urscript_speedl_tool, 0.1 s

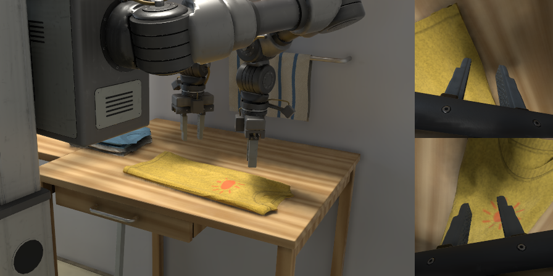R 123 446 1221, 0 100 0, 0 0 -100, 37. L -32 446 1408, 0 100 0, 93 0 37, 36. Base. Camera 524, 1 31 95, 100 -3 0

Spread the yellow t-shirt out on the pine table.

speedl(in_tool([-0.116, 0.024, 0.015, 0.00, 0.00, -0.67]), a=5) # right
rq_move(169) # right
speedl(in_tool([-0.078, 0.033, 0.015, 0.00, 0.01, 0.68]), a=5) # left
rq_move(170) # left
set_base([0.000, 0.000, 0.00])
